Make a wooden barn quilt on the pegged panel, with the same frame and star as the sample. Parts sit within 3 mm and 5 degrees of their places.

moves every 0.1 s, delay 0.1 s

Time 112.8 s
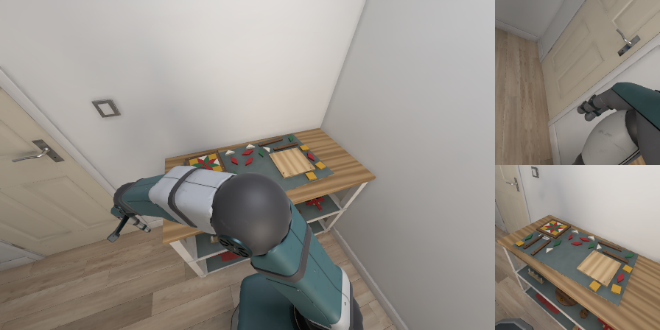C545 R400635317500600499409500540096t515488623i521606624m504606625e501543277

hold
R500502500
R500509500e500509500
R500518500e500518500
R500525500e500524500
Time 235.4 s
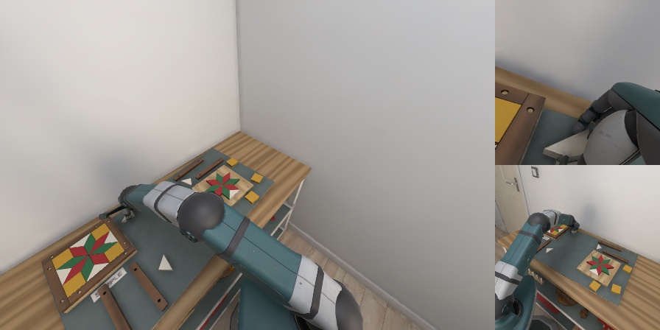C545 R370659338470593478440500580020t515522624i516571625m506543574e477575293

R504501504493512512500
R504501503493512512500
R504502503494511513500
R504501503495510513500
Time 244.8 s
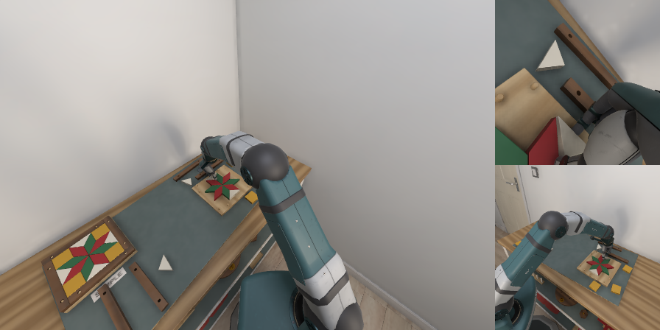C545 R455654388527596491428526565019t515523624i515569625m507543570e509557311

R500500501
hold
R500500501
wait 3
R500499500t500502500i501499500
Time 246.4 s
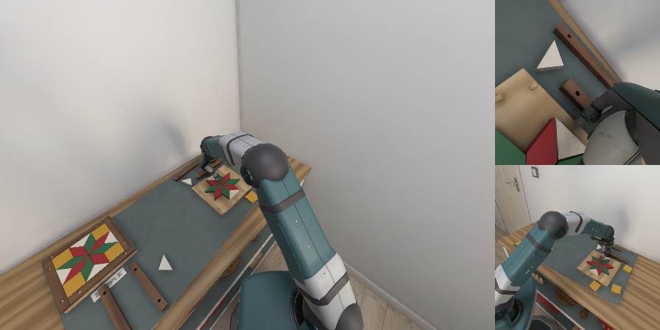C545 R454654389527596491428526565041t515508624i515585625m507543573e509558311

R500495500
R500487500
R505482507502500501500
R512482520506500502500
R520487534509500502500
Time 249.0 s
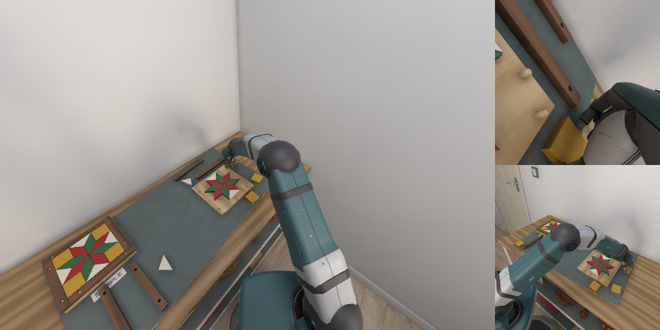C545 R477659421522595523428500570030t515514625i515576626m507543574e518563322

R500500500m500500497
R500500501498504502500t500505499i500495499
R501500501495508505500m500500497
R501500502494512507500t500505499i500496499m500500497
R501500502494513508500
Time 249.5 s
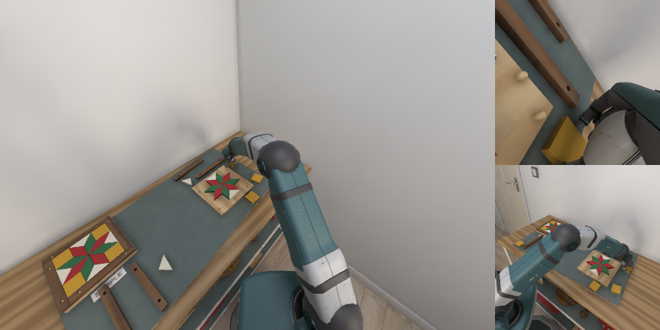C545 R477659421519597517434500575030t515515624i515575625m507543571e518564322

R501500501494514509500
R502500501494514509500
R502500501495514509500
R502500501495513508500
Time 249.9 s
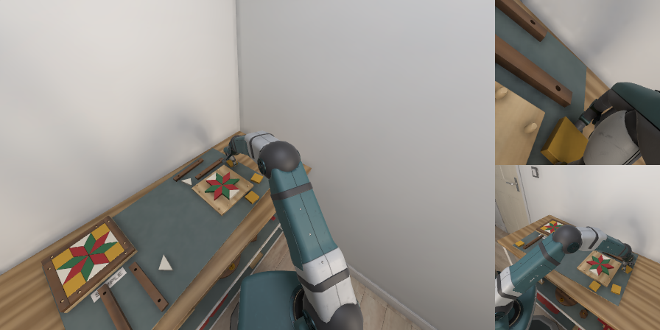C545 R477659421510599507448500585029t515515624i515576625m507543569e519565323

R501500501496512508500
R501498501497511507500
R501487500498507505500
R501476500
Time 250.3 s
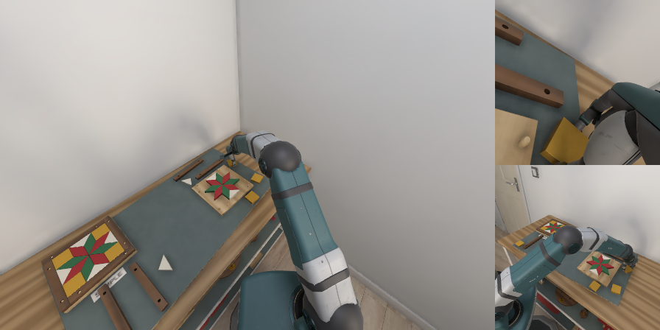C545 R477659421500600500464500593029t515515624i515576625m507543569e519565323

R501476500
R499484498
R489486489499496498500
R478484477498492496500
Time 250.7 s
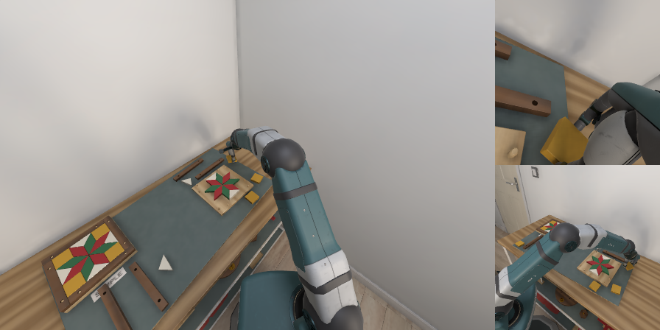C545 R476650421498600499466500594029t515515624i515576625m507543569e520560320

R468487465497488495500
R463494457496485494500
R460499452496484493500
R461500450496483493500
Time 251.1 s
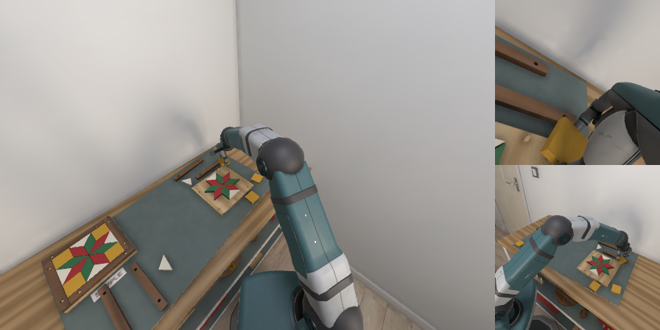C545 R464646406506600495450507586029t515515624i515576625m507543569e515555313

R464500447496483493500
R467500447496484493500
R471504451497485494500
R476507459497487495500
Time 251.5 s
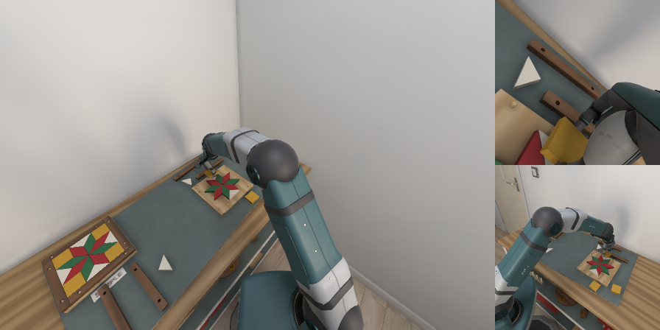C545 R452646387516598493434516573029t515515624i515576625m507543569e511552307

R486508474498492497500
R494505489
hold
hold
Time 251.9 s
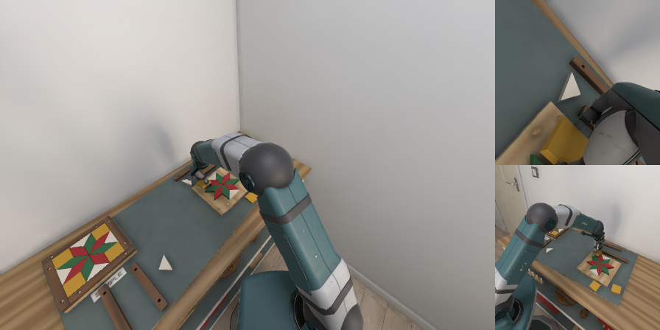C545 R446649376522597493426521564029t515515624i515576625m507543569e508551303

hold
R500502501499502500500
R500505502498503501500
R500508502
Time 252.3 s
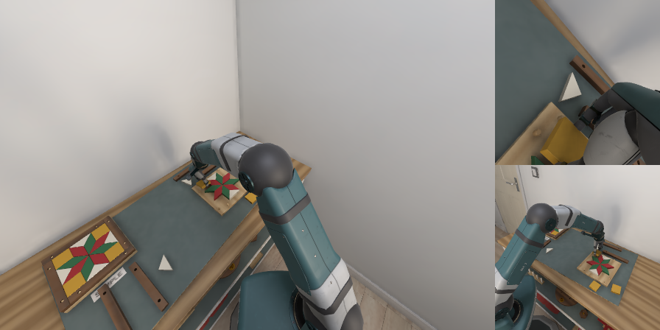C545 R446650376521597492427521565029t515515624i515576625m507543569e508552304

R500510501499501500500
R501509500
R502507501500500500500
hold
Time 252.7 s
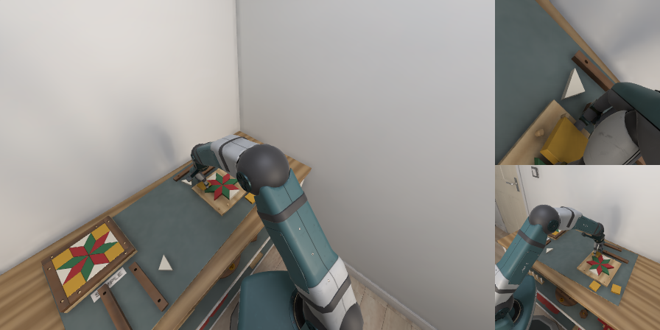C545 R446653376521597491428522566029t515515624i515576625m507543569e507553305

R502502500
R502501500
hold
hold
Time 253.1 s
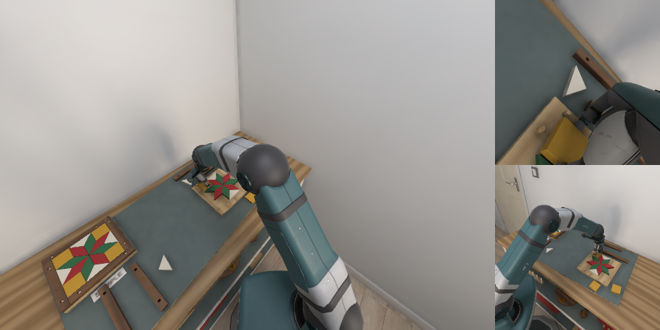C545 R446654376521597491428522566029t515515624i515576625m507543569e507553305

hold
R500499500t500502500i500498500
Rt499500500i500499500
R500499500t500498500i500502500
Rt500496500i500504500
Rt500492500i500509500m500500501
Rt500495500m500500503
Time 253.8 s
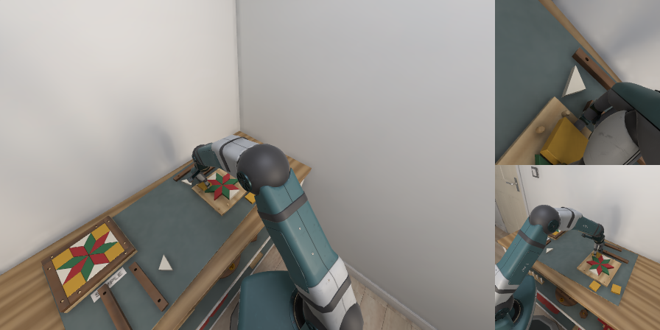C545 R446654376521597491428522566032t514513624i515578625m507543569e507553305

Rm500500504
Rt501500500m500500504
R500495500
R500488500
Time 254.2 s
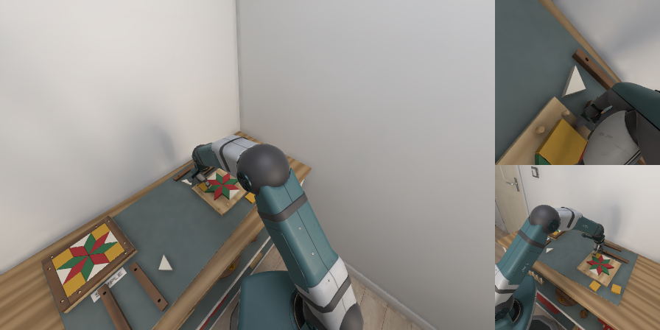C545 R446654376521597491428522566041t515508624i515585625m507543573e507553305

R510482504500505502500
R526482511499515505500
R542486517498524508500
R553493519498529510500
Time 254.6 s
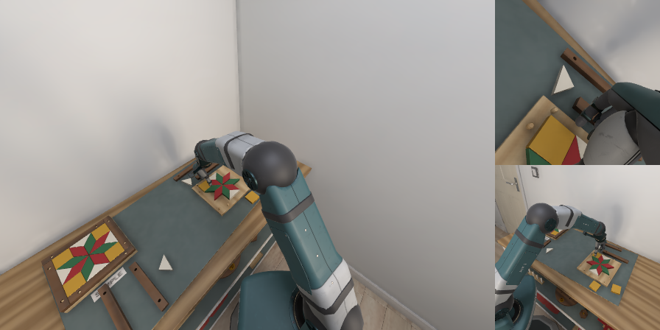C545 R453647379515598488437519575041t515508624i515585625m507543574e514548303

R558498519499531511500
R560500517500532512500
R560500514501532513500
R560500511503531514500
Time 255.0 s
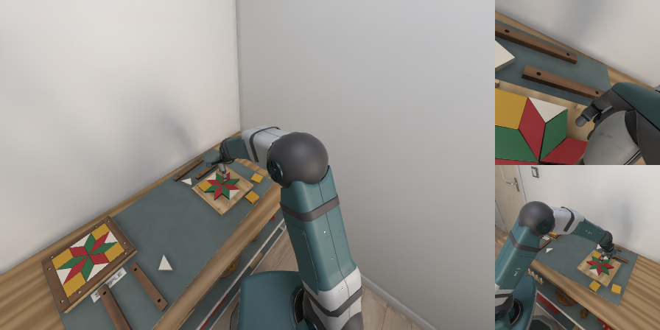C545 R475646386492598485473513595041t515508624i515585625m507543574e525542301

R559500508504531515500
R558501505505530516500
R556503502507529516500
R554506499509528517500
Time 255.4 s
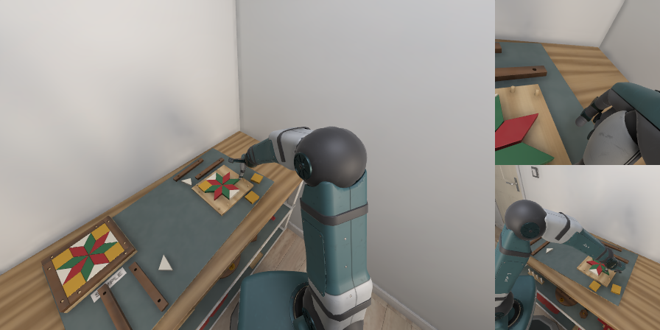C545 R494646389469595497510506599041t515508624i515585625m507543574e532539297

R548514498509525516500
R539527497509520514500
R526528498507513509500
R514516499503506504500
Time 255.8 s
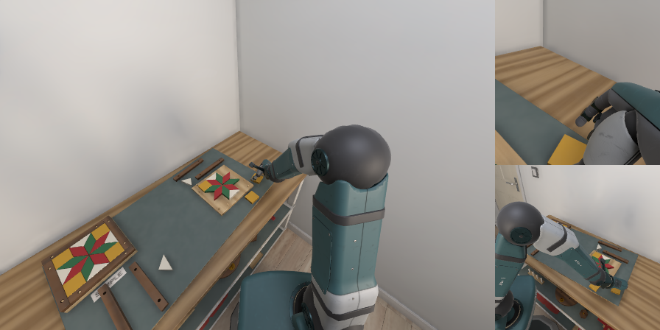C545 R513653389450583525545501589041t515508624i515585625m507543574e538540300

R505504499501502501500
hold
hold
hold
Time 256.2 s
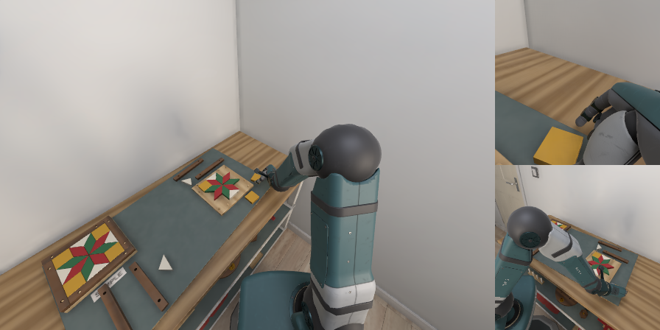C545 R515655389449581528548500588041t515508624i515585625m507543574e538540301

hold
R500507501500499499500t500506500i501495500
R500513501499499499500
R499511501499499499500i500495500
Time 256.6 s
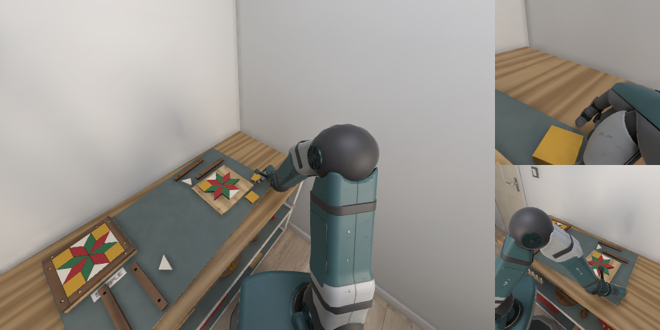C545 R515657390450582527547500588037t515511624i515583625m507543574e538541302

Rt500504500i500495500
Ri500495500
Rt500503500i500495500
Rt500499500i500499500
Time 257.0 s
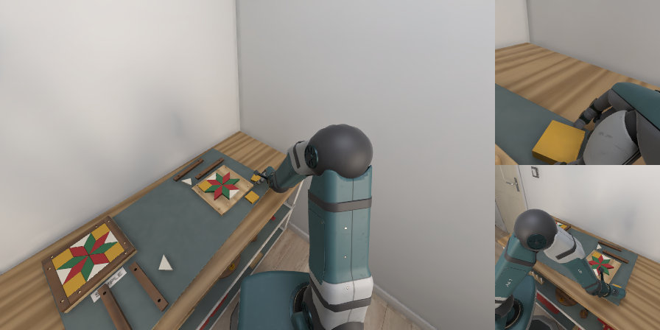C545 R515659390450582527547500588030t515515624i515577625m507543574e538542304

R500500500500499499500t500503500i500497500m500500499
R500500500498496495500m500500497
R499499501495492491500t500505500i500496500
R499499502494489488500m500500497
R498499502495487487500i500496500m500500497
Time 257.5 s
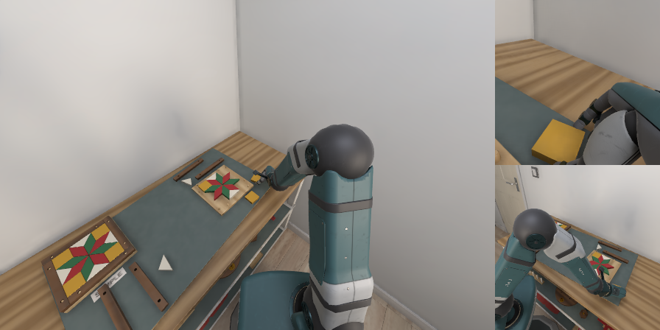C545 R515659390454586521542500591030t515515624i515577626m507543571e538542304

R498499502496487487500
R498499501496487488500i501495499
R498500502497486488500
R498500501498486488500
